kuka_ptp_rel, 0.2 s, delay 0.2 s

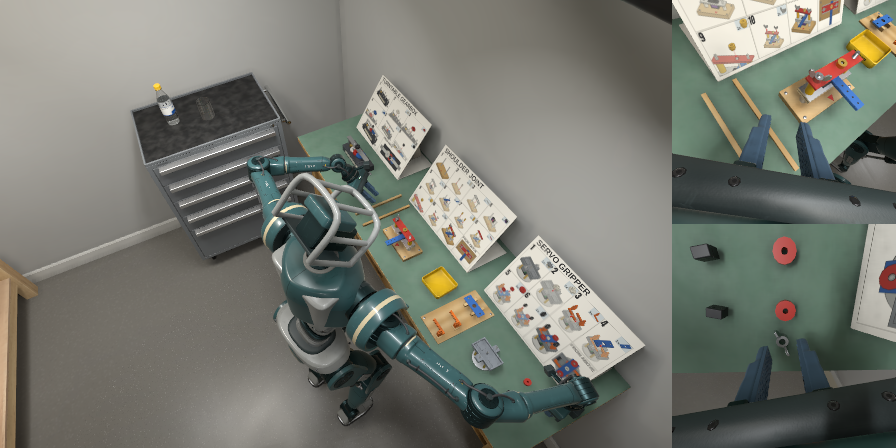R joints 65 85 -81 60 -83 75 -114, 346 -680 49, 0 1 -100, 100 -5 0, 30. L joints 76 77 -84 111 -69 45 -39, 468 248 147, 35 -62 -70, -87 -49 0, 30. Torso joints 424. Base. Camera -284 -540 1427, 34 49 -80, 77 -64 -6

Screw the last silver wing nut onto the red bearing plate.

R: PTP_REL {A1 -2.06, A2 -0.89, A3 -0.92, A4 -0.55, A5 0.82, A6 -2.83, A7 0.06}
